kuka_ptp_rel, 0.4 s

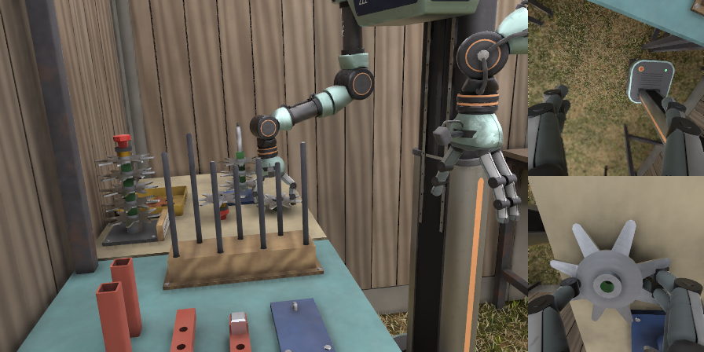R joints -10 1 87 2 -81 16, 322 -237 23, -9 2 -100, 96 -27 -9, 75, tips 0 -54 146, 12 39 146, -12 38 146. L joints -53 69 131 39 -62 134, 203 363 188, 0 0 -100, 0 -100 0, 126, tips 0 75 145, 12 -74 147, -12 -74 147. Torso joints 932. Base. Camera 755 866 422, -33 -91 -25, -93 36 -5

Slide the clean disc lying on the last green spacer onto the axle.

R: PTP_REL {A1 -1.58, A2 0.31, A3 5.21, A4 0.54, A5 -3.22, A6 0.61}
R: GRIP(60.4)
L: PTP_REL {A1 -0.12, A2 0.15, A3 0.01, A4 -0.04, A5 0.15, A6 0.14}
